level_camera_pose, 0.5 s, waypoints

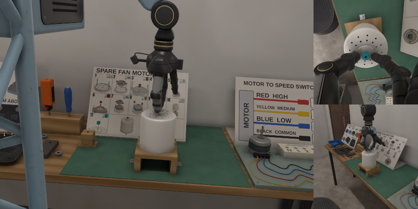R 27 279 850, 0 100 1, 23 -1 97, 22, tips 0 -24 176, 30 121 160, 0 21 178, -30 125 157. Base. Camera 1285, 2 32 95, 100 -6 0
R507570463500600501523499597022t500500500i500500500m500500500r500500500 B500500500

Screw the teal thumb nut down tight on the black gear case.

R507570463499600501463499593022i500504496r500499500
